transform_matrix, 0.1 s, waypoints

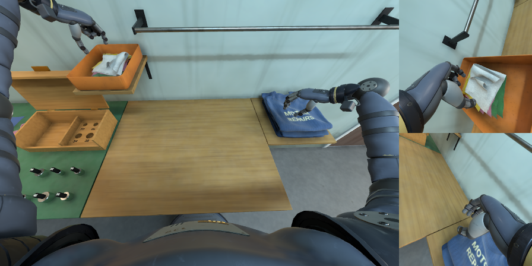R 536 -442 1022, 11 16 -98, 74 65 19, 37, tips 15 21 125, 21 72 126, 4 72 125, -12 73 122, -28 76 109. L 727 377 1226, 24 13 -96, -74 67 -9, 45, tips 15 -6 125, 15 -88 125, 6 -44 75, -10 -40 67, -21 -39 60. Base. Head -3 54. Camera 123 -3 1452, 58 -3 -81, -5 -100 0
right matrix: -0.667 0.736 0.113 0.536 0.743 0.648 0.165 -0.442 0.048 0.194 -0.980 1.022; gripper: 0.037; thumb: 0.015 0.021 0.125; index: 0.021 0.072 0.126; middle: 0.004 0.072 0.125; ring: -0.012 0.073 0.122; little: -0.028 0.076 0.109
left matrix: -0.628 -0.738 0.245 0.727 -0.732 0.668 0.134 0.377 -0.263 -0.095 -0.960 1.226; gripper: 0.045; thumb: 0.015 -0.006 0.125; index: 0.015 -0.088 0.125; middle: 0.006 -0.044 0.075; ring: -0.010 -0.040 0.067; little: -0.021 -0.039 0.060
base: 0.000 0.000 0.000
head: -0.049 0.951

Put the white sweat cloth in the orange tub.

right matrix: -0.670 0.733 0.113 0.536 0.740 0.651 0.166 -0.441 0.048 0.195 -0.980 1.022; thumb: 0.015 0.020 0.125; index: 0.021 0.072 0.125; ring: -0.012 0.074 0.122
left matrix: -0.700 -0.655 0.286 0.720 -0.638 0.753 0.162 0.378 -0.321 -0.069 -0.944 1.224; gripper: 0.040; thumb: 0.015 -0.010 0.125; index: 0.015 -0.082 0.125; middle: 0.006 -0.043 0.074; ring: -0.010 -0.040 0.065
base: 0.000 0.000 0.001
head: -0.048 0.951
